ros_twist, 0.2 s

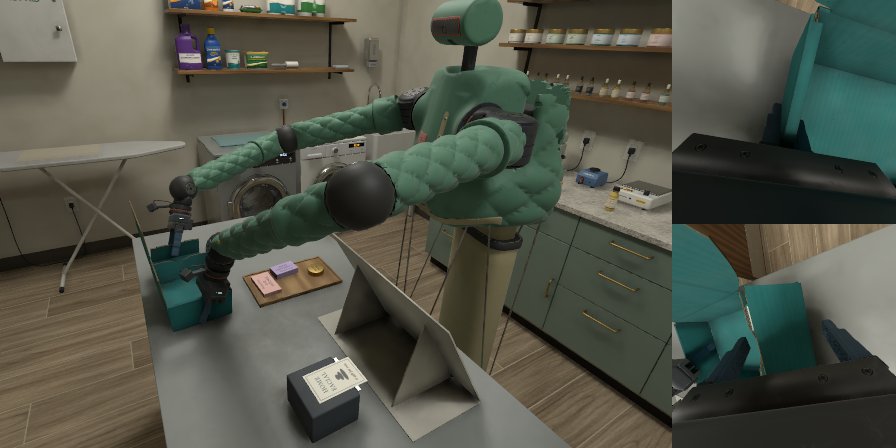R 974 -123 79, 25 47 -85, 26 -87 -41, 100. L 885 159 21, 37 11 -92, 29 -96 0, 9. Base. Camera 782 1048 715, -26 -86 -44, -96 28 3

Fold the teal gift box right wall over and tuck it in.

right_twist: {linear: {x: -0.022, y: 0.068, z: -0.053}, angular: {x: 0.27, y: -0.09, z: -0.06}}
right_gripper: {position: 0.100}
left_twist: {linear: {x: -0.004, y: 0.000, z: 0.004}, angular: {x: 0.00, y: 0.00, z: 0.00}}
left_gripper: {position: 0.007}
cmd_vel: {linear: {x: 0.000, y: 0.000}, angular: {z: 0.00}}
